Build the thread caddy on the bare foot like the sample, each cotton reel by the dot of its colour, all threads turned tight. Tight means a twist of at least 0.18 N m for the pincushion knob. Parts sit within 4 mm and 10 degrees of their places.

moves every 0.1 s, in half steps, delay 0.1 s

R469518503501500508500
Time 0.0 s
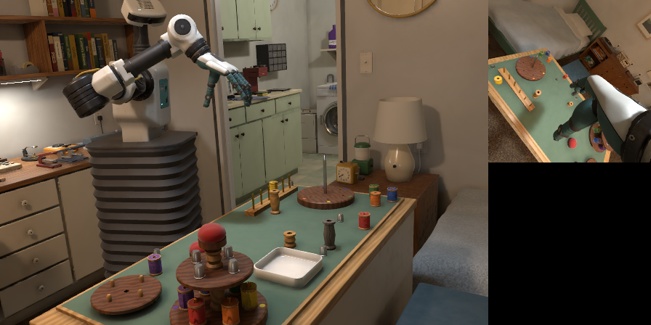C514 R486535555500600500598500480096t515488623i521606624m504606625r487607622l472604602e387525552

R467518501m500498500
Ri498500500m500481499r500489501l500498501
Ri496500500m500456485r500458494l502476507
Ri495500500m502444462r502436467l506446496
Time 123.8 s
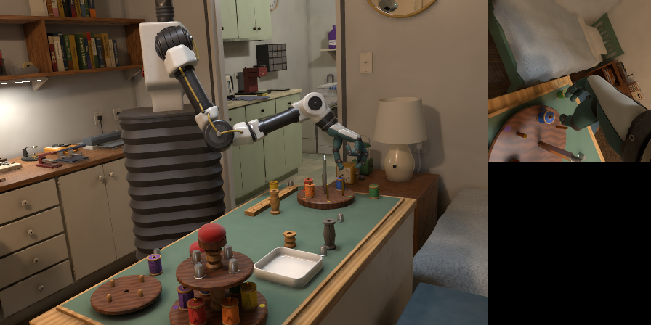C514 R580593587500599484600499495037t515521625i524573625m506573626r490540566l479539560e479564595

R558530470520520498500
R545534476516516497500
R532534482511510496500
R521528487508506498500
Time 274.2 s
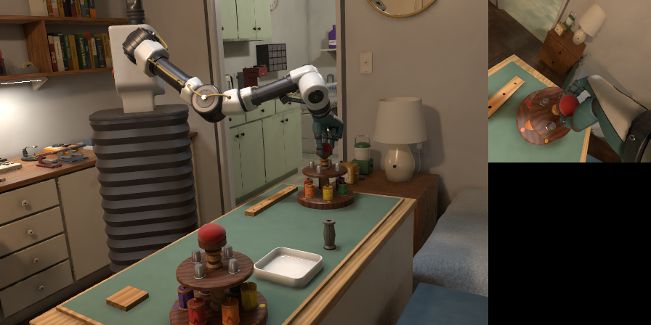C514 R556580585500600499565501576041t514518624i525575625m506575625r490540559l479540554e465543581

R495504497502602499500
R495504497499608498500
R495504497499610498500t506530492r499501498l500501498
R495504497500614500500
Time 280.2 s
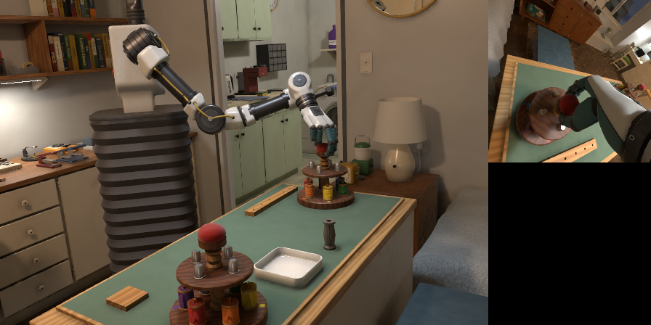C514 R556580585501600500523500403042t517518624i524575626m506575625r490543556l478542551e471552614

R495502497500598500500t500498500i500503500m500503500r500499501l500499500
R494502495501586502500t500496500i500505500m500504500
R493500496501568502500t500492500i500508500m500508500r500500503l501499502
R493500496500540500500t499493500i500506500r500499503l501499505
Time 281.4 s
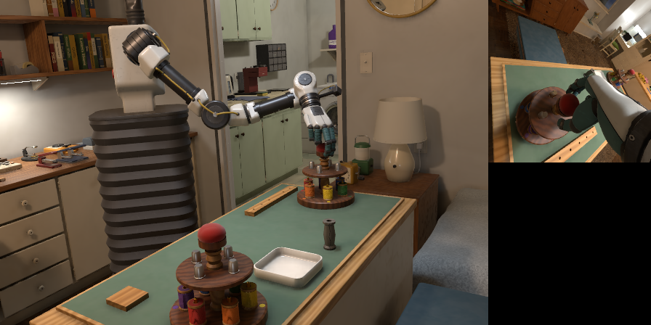C514 R556579585500600500541500409058t516510624i524583626m506583626r490540566l478539558e467555612

R496504495500384500500
R496502495502384499500l500500501
R496502495502382499500
R496502495502382499500
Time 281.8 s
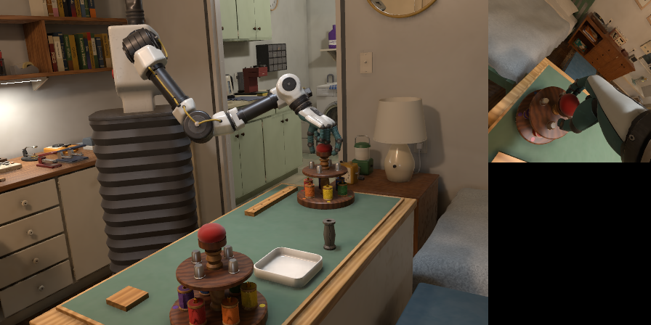C514 R556579585500600499594500465058t515510624i524583626m506583626r490540566l479539559e456559594

R496504495502384499500
R498502494502386501500
R498502494502390501500
R498500494502392501500
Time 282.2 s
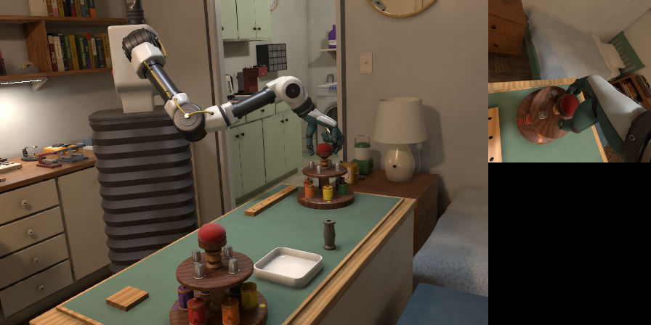C514 R556580585500600498592501539058t515510624i524583626m506583626r490540566l479539559e456550580

R498502494502396499500
R498500494502402499500t500505500i500495500m500495500
R499502496502414499500
R497500497502430499500i500495500m500495500
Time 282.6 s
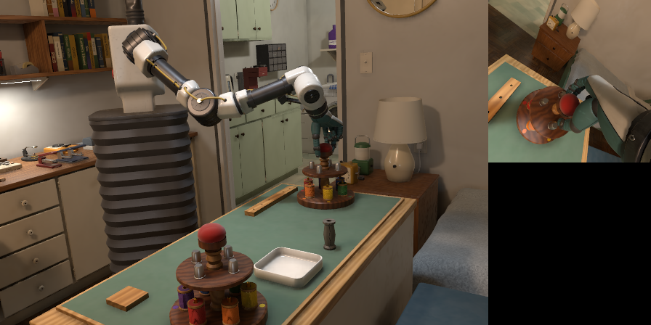C514 R556580584500600499549501587051t516514625i524579626m506580626r490540566l479539559e470538583

R496500499500448500500t499504500i500494500m500494500
R495500497500466500500t499504500i500494500m500494500
Ri500499500m500500499
Ri499498499m500498499
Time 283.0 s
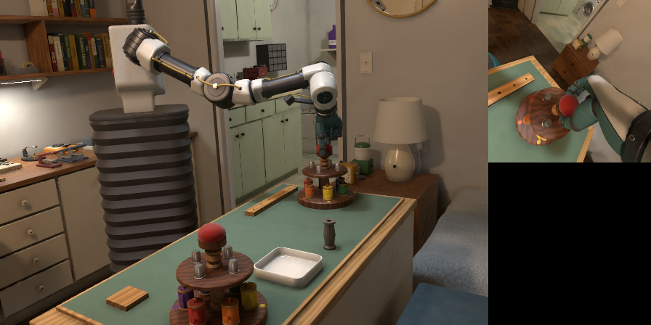C514 R556579585500600500525500597045t515516625i524576626m506577626r490540566l479539559e479529588

Rt501514497i499492498m500492497r500500498l500500499
R494500495500500500500t502524494i498485497m500485496r500500497l501500497
Rt503528492i498483496m500483495
R497500497500502500500t502527493r500500497
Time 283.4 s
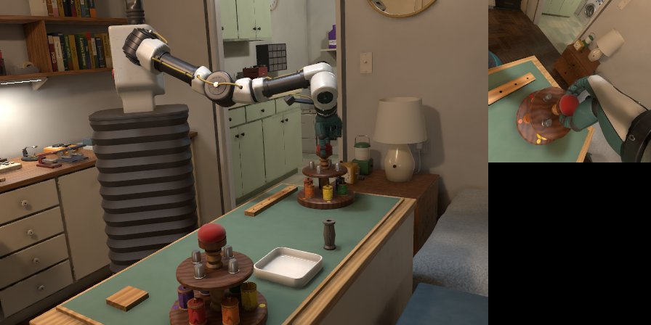C514 R556580584500600500525500597042t515519624i524575625m506577625r490540563l479539557e479529588

R496500495500520500500t502528492i498482496m499482495r500500497l501500498
R496500495500542500500l500500498
R496502495499564498500r500500497l500500498
R496502495499580498500m500483495l500500498
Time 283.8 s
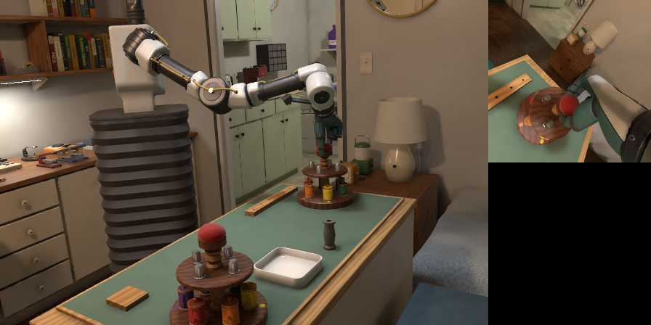C514 R556580585500600499546501589041t515519624i524575625m505576625r490540560l479539555e471537584

R494500495499592498500r500501497l500501498
R494502495502600499500
R497502497502604499500
R497502497499608498500r499501498l500501498
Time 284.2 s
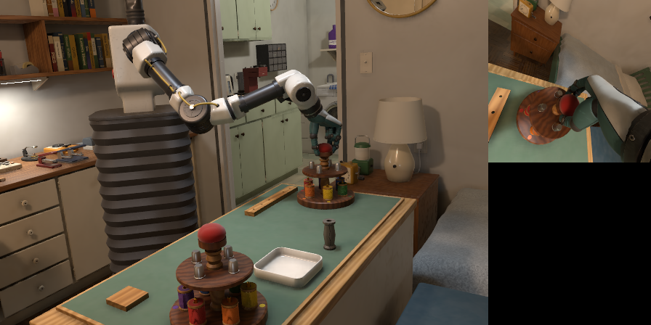C514 R556580585499600500590501544041t515519624i524575625m505576625r490541558l479540553e457549579

R497502497499612498500
R497502497499616498500
R496502495499620498500
R496502495500622500500r500502499l500501500
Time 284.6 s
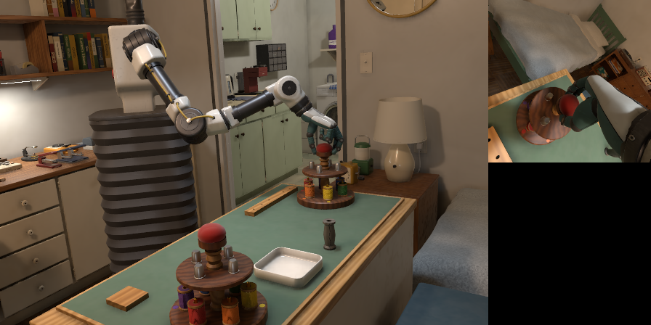C514 R556580585500600500596500470041t516519624i524575625m505576625r490542556l478541551e455558592

R496502495500622500500
R497502497500622500500
R495500497498620501500
R495500497498616501500t500515497i499492499m500492498
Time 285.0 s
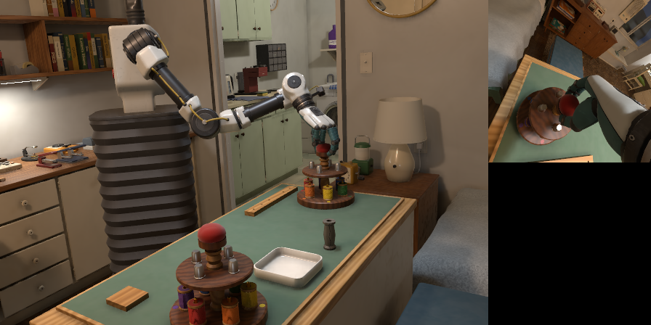C514 R556580585500600501544500410041t516519624i524575625m505576625r490543556l478542551e466556611

R496500495498608501500t500501500i500499500m500499500
R494500495500600500500t500498500i500502500m500502500
R494500495500588500500t500496500i500504500m500504500
R493502496500574500500t500492500i500508500m500508500r500498502l500499501
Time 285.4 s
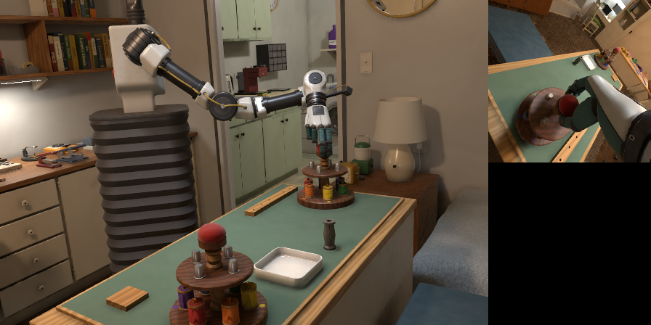C514 R556579585500600500478500403047t516516624i524577625m505578625r490543556l478542551e480541618

R493502496500544500500t500492500i499508500m500506500r500499503l501498504
R495502497500516500500t500496500i499504500m501503500r500498507l500499503
R497502497500478500500r500500505l501498505
R497502497500448500500t499501500i500499500r500499502l500500503
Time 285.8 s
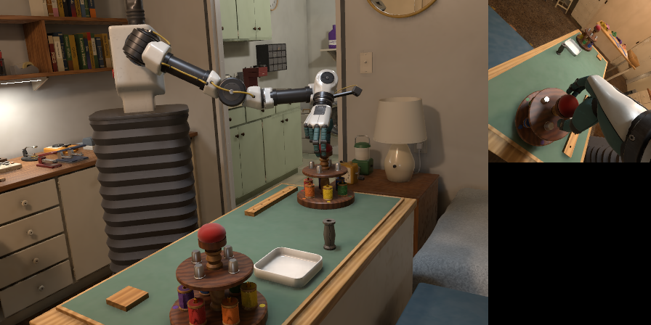C514 R557579585500600499463499407059t516509624i523584625m506583625r490541561l478540555e484536619

R493504498502422499500i500499500r500500502l500500503
R495502497502410499500r500500502l500500502
R495502497500400500500t500501500r500500502
R496502495500392500500r500500502
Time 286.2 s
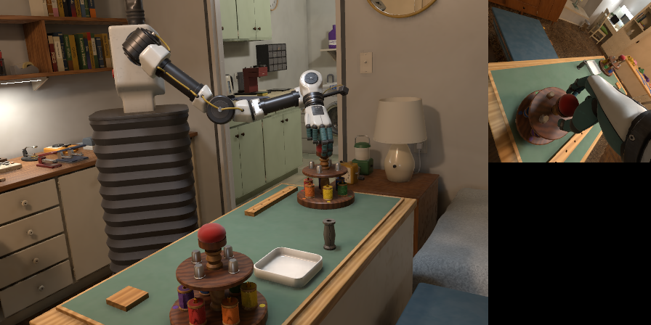C514 R556579585500600500520500402058t515510624i524583625m506583625r490541564l478540558e471552614

R496504495500386500500l501500501
R496504495500384500500r500500502
R496502495500384500500r500499501
R496502495500384500500r500499501l500499501
